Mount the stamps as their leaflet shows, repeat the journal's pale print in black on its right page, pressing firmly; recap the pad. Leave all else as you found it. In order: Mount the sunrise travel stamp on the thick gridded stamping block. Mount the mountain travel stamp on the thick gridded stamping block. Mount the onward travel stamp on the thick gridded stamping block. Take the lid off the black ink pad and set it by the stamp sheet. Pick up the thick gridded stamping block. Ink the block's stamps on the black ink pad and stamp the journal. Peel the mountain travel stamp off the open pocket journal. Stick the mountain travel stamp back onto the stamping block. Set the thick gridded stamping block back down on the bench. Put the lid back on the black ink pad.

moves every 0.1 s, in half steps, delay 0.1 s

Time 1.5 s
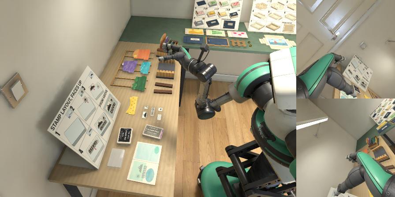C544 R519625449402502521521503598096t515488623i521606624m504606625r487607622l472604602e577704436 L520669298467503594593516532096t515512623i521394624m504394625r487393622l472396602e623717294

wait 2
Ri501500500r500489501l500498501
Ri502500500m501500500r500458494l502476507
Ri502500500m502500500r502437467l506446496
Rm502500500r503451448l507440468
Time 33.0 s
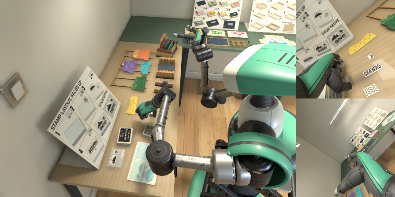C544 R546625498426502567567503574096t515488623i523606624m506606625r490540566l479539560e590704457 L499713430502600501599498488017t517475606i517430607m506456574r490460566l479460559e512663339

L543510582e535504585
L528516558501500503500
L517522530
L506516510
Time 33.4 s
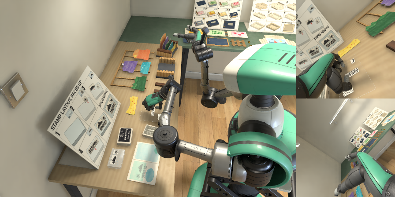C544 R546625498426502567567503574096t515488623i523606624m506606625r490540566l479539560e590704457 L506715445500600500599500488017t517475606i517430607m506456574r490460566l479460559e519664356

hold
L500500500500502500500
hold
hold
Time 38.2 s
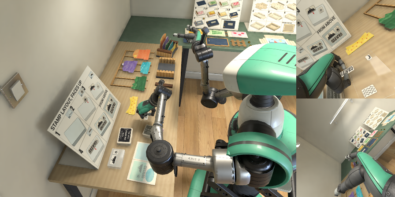C544 R546625498426502567567503574096t515488623i523606624m506606625r490540566l479539560e590704457 L497713427511599501599489487005t518468607i518440608m506454563r490458556l478458551e513664340

L445490396505500509500e492494387
L448492395505500509500e502492390
L448490395504500511500e510490392
L448492395503500508500e518490393
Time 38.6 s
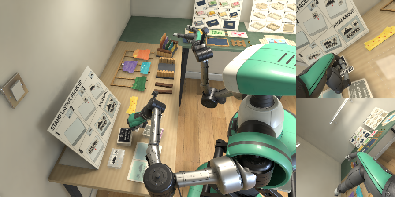C544 R546625498426502567567503574096t515488623i523606624m506606625r490540566l479539560e590704457 L486712406505600505599495487005t518468607i518440608m506454563r490458556l478458551e511663317

L448494395503500508500e525490397
L446494394504498506500e532488400
L447498397504498506500e537490409
L450504401504500506500e540488417
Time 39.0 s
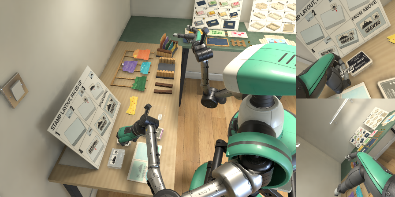C544 R546625498426502567567503574096t515488623i523606624m506606625r490540566l479539560e590704457 L475710384500600507599501487005t518468607i518440608m506454563r490458556l478458551e516661296

L456510412501500507500
L470522441
L488530474501500503500
L498526495
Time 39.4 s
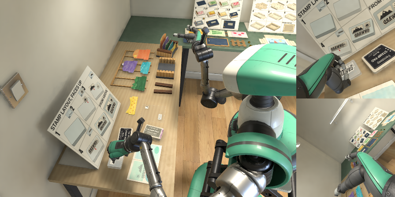C544 R546625498426502567567503574096t515488623i523606624m506606625r490540566l479539560e590704457 L467713369496600509599505487005t518468607i518440608m506454563r490458556l478458551e523659282

hold
hold
hold
L501508498500502500500
L501516498500504500500
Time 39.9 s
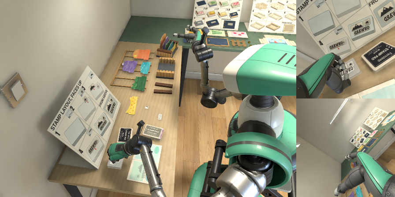C544 R546625498426502567567503574096t515488623i523606624m506606625r490540566l479539560e590704457 L467716369496600509599505487005t518468607i518440608m506454563r490458556l478458551e523660282

L499514497
hold
L500500500
hold
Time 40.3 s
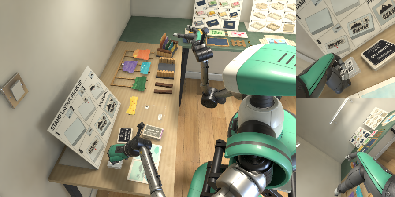C544 R546625498426502567567503574096t515488623i523606624m506606625r490540566l479539560e590704457 L467718369496600509599505485005t518468607i518440608m506454563r490458556l478458551e524661281

Lt500494497i501506497r500499499
Lt500498499i500502499r500499500
Lt500501500i500499500r500501500
Lt500502500r500501500
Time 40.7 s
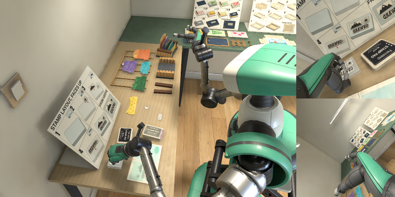C544 R546625498426502567567503574096t515488623i523606624m506606625r490540566l479539560e590704457 L467718369496600509599505485005t518468607i518440608m506454563r490457556l478458551e524661281

Lt500503501i500498500
Lt500503500i499497500
Lt500504500i499495500
hold
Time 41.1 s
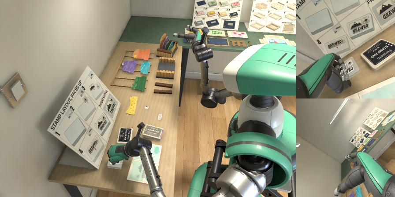C544 R546625498426502567567503574096t515488623i523606624m506606625r490540566l479539560e590704457 L467718369496600509599505485009t517471607i518438607m506454563r490458556l478458551e524661281

Lt500501500
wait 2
L500498500
L500496500
L500494500i500499500m500500501r500500501l500500501
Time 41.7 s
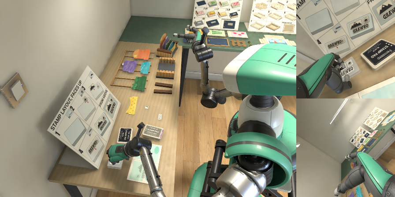C544 R546625498426502567567503574096t515488623i523606624m506606625r490540566l479539560e590704457 L467718369496600509599505485013t517473607i517434607m506454563r490458556l478458551e524661281

L500490500m500501505r500501502l500502504
L500488500498500495500m500502507r500501505l500501503
L503488499496500489500m500502508l501502505
L521496492494500484500m500500505l500500503
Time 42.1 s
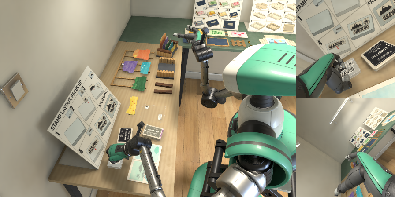C544 R546625498426502567567503574096t515488623i523606624m506606625r490540566l479539560e590704457 L467717369496600509599505485013t517473607i517433608m506455566r490459558l478459553e524660281

L538504485493500481500m500500503r500499504l500500503
L531510486494500484500m500500502l500500502
L513512495494500488500r500500502
L502512501r500500502
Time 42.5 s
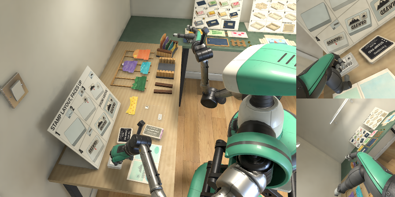C544 R546625498426502567567503574096t515488623i523606624m506606625r490540566l479539560e590704457 L473717367508600505599493486013t517473607i517433608m506457573r490459564l478460558e524660281

L499510502r500501501l501500501
Lr500501501
L503506499i500499502l500501501
L503492499
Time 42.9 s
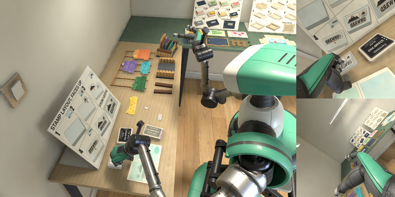C544 R546625498426502567567503574096t515488623i523606624m506606625r490540566l479539560e590704457 L473718367510599504599491486012t517473607i518435606m506457574r490460565l479460559e523660282

L503478499i499498503
L502472501501500503500
L502472501501500507500i500500499
L503474499503500512500i500501499e505484489
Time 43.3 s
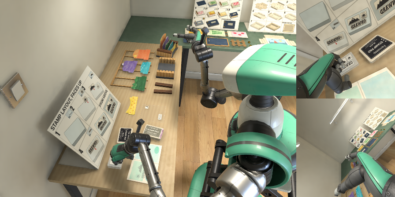C544 R546625498426502567567503574096t515488623i523606624m506606625r490540566l479539560e590704457 L473715367510599504599491486013t517473607i517433609m506457574r490460566l478461560e523659281

L503472499502500514500e505484489
L501476498501500512500e506492492
L502482501500500509500
L502490501502500505500
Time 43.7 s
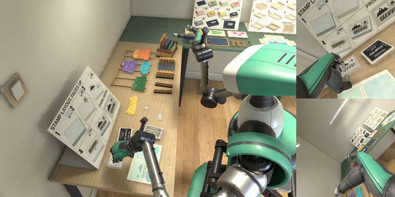C544 R546625498426502567567503574096t515488623i523606624m506606625r490540566l479539560e590704457 L473710367501600505599499486013t517473607i517433608m506457574r490460566l478461560e525657279

hold
hold
hold
Lt500501501i500499502
Lt500506508i498491510
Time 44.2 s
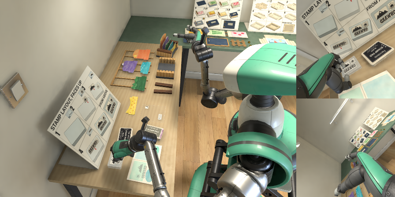C544 R546625498426502567567503574096t515488623i523606624m506606625r490540566l479539560e590704457 L473708367499600506599502486013t517473607i517433608m506457574r490460566l478461560e525657279

Lt500519516i497477516
Lt499530515i498469512
Lt500529508i500476505
Lt498520500
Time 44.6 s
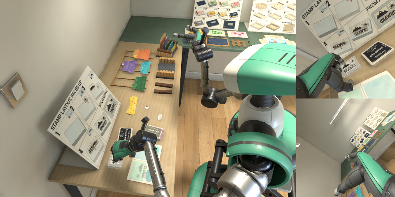C544 R546625498426502567567503574096t515488623i523606624m506606625r490540566l479539560e590704457 L473708367499600506599502486044t517492623i514409624m506457574r490460566l478461560e525657279

Li501494499
hold
hold
hold
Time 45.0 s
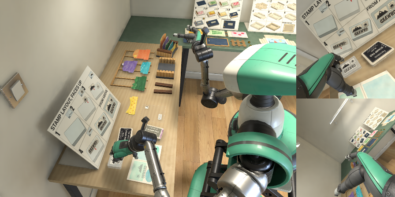C544 R546625498426502567567503574096t515488623i523606624m506606625r490540566l479539560e590704457 L473708367499600506599502486071t515512623i515395624m506457574r490460566l478461560e525657279

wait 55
R491506491502496496500t500505501i500492501m500495500 L500498500498506504500t500492502i500505502
R481514480503492490500 L500496500498514508500
R467526467505488485500t500504501m500495500 L500494500498524513500
R457534455507486481500t500504500m500495500 L502492501499530515500i500502501
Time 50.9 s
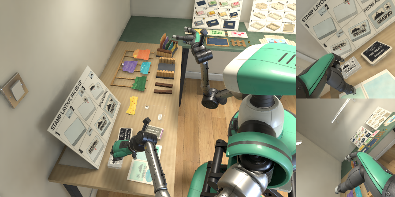C544 R544627496424503565565500576094t515492624i523598625m506602625r490540566l479539560e591705457 L473708367497600505598504481064t515506624i515399625m506457574r490460566l478461560e526657278

R449540449509482477500t500507501i500497500m500497500r500500499l500500499e519518493 L502492501499534515500t500494501i500506501m500500499r500500499l501500499
R448542446509478477500t500502500i501500500r499500500l501500500e520516496 L500492500499536517500t500501500i500502500m500500501r500500501l501500500
R448544446509476477500m500499500r499500500e522514495 L500494500499538515500t500496500i500502500m500500499r499500500l500500499
R452544448509476477500t500499500r500500501e523512493 L501494503498538514500t500491501i500504501m500500497r500500498l500499498
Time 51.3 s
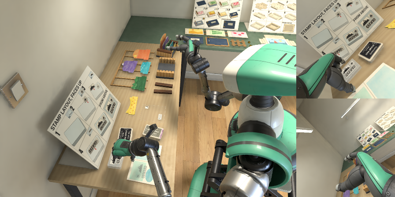C544 R533636485417513555553485584085t515497625i524596625m506598625r490540566l479539559e594708455 L473707367486599506589515456056t515503625i515407627m506457574r490460566l479461559e529656274

R455546450509476476500e524512496 L500496500498538513500t500487501i500508501r500500497l501500497
R459546452509476476500e523512498 L500500500498538513500t500489501m500500497r500500497l501499497
R461544452509476477500e522508500 L499500502497540510500t500510498i500491497m500500503r500500502l500500502
R465542452508476479500r500500499e521506501 L498500504498540508500t500513498r500500502l500500502
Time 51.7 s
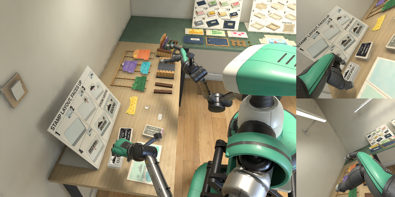C544 R524645474412524542535472589086t515496625i524597625m506598625r490540567l479539560e599711454 L472706367479597509572522434040t515490626i515414628m506457570r490460563l479460556e533655270

R468540456508476479500e521506503 L498498508498540508500r500500502
R472538458509476477500e520504505 L498498508499540506500r500500501l500500501
R473536458510474478500e517502506 L500496513499540506500
R475534459509474480500e516502508 L500496513499540506500
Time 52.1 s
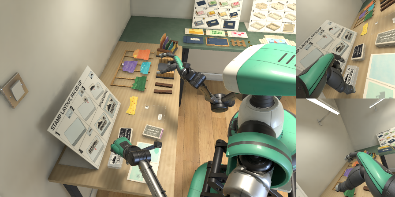C544 R517654464411535529515463592086t515496625i524597625m506598625r490540566l479539560e603712454 L472706369478596514550524417059t515503624i515403625m506457574r490460565l479461559e534654269

R476534457508476479500e510500507 L501496516498540508500
R476530457509476477500 L499492515499540511500
R476532457510476478500 L502494514501540512500
R478532458510474478500 L503496512503540512500
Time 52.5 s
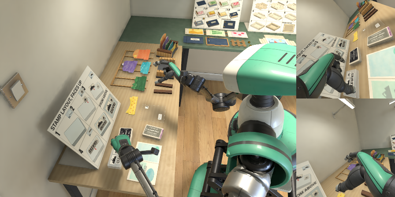C544 R512661455413547516493456590086t515496625i524597625m506598625r490540566l479539560e605712456 L472705372476595520523525406059t515503624i515403625m506457574r490460566l479461559e533654270

R478532458509476480500 L502496510505540513500
R476530457508476479500 L501496507504540515500
R476532457509476477500e489492510 L500498504503538517500
R476532457510476478500 L501500503505538518500
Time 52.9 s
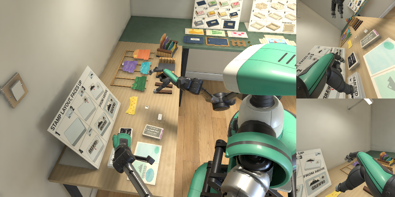C544 R507668446419558505472453584086t515496625i524597625m506598625r490540566l479539560e605712456 L472704374474592529495528404059t515503624i515403625m506457574r490460566l479461559e531656272

R476534457510476478500 L502500501505538518500
R477534456510476478500 L501500498505536518500
R477536456510476478500 L499500497505536518500
R476536457510476478500 L499502497503536517500
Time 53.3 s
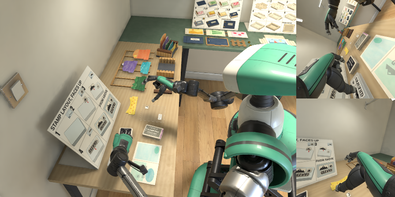C544 R503676436429570497451453573086t515496625i524597625m506598625r490540566l479539560e602710458 L472704375471588539467529410059t515503624i515403625m506457574r490460566l479461559e530659274

R475536459510478478500 L500500500503538517500e484506519
R475536459510478478500 L497500501504538515500
R477536460509478477500e472486502 L497500501504536515500
R477534460509478476500 L498500504503536517500
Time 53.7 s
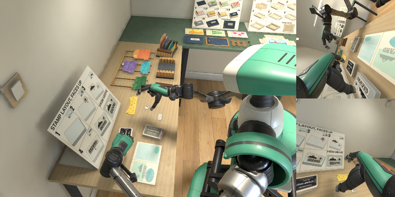C544 R498684427441580493433457560086t515496625i524597625m506598625r490540566l479539560e598709457 L471704375473583549441526423059t515503624i515403625m506457574r490460566l479461559e527661277

R478534463511478477500 L498500504503538517500
R476534462510478478500 L497500505502538514500
R477534465509478477500 L498504508500538513500
R476532462509478476500 L497504510502538514500
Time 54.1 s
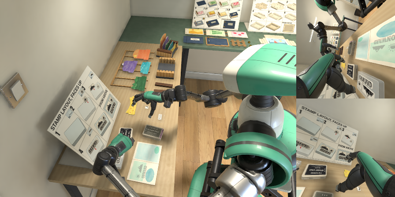C544 R494692419456590491418465546086t515496625i524597625m506598625r490540566l479539560e592706457 L471704376478579557421519442059t515503624i515403625m506457574r490460566l479461559e523663283

R477530465509478476500 L497506510502538514500
R476530462510478478500 L497508510501538512500e478500545
R475530464510480478500e461470497 L497512510501538512500e477498549
R475532464509480477500e456460503 L498514508501538512500
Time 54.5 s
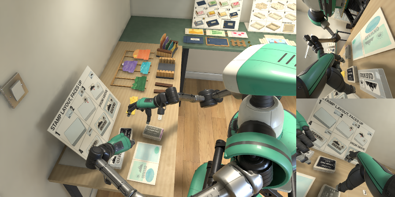C544 R490699411473596493408476530086t515496625i524597625m506598625r490540566l479539560e584703454 L471705379487577563407512466059t515503624i515403625m506457574r490460566l479461559e518665292

R474532466509480476500e458462495 L498518508503538512500
R475530464509480477500e460472481 L498522508501538512500
R477528465508480479500 L499522511501536512500
R482526469507482481500 L501524516502532510500
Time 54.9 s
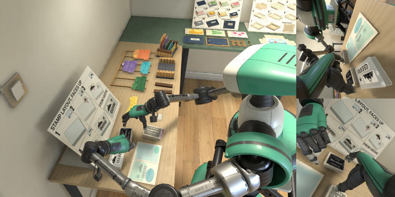C544 R485705404490599497402491515086t515496625i524597625m506598625r490540566l479539560e576695452 L471709380498575566400504493059t515503624i515403625m506457574r490460566l479461559e514665302

R484518477505488485500 L501522525501522507500
R490512484503492490500 L503522530501510503500
L501512521
R499500497500498500500
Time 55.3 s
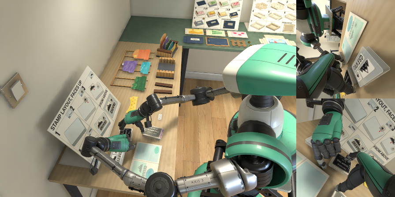C544 R483709400500600500400500506086t515496625i524597625m506598625r490540566l479539560e570692447 L472714385504574567400500506059t515503624i515403625m506457574r490460566l479461559e512666312

L500498500499500502500
hold
hold
R483502499
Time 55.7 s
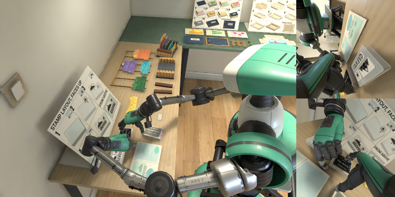C544 R482709400500600500400500506086t515496625i524597625m506598625r490540566l479539560e570692447 L471714386504574567400500506059t515503624i515403625m506457574r490460566l479461559e512666313

R463504498500498500500 L501502503
R451512496 L496510509500498500500
R453520495 L492518521500496500500
R470532497 L493520528
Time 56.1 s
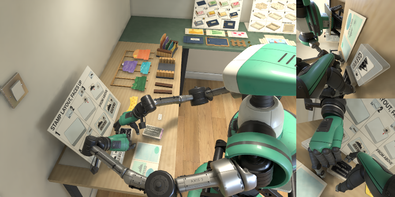C544 R476711399501600500400501505086t515496625i524597625m506598625r490540566l479539560e567689444 L471715386504574567400500506059t515503624i515403625m506457574r490460566l479461559e512667314

R489538499 L497518530500498500500
R500536500 L499516521
R502524501 L499514511
R500512500 L501510503
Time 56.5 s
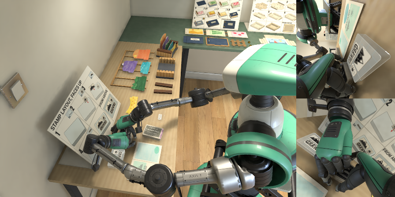C544 R472718399500600500400500505086t515496625i524597625m506597625r490540566l479539560e567690442 L470719392503574567400500504059t515504624i515403625m506457574r490460566l479461559e512668320

R502510501
hold
Rm501500501
Rt500502500i500497500m501496501 L499504502t502499501
R502498501t500504500i500495500m501494501 L499500502i502500501
R500490500i500495500 L499496502
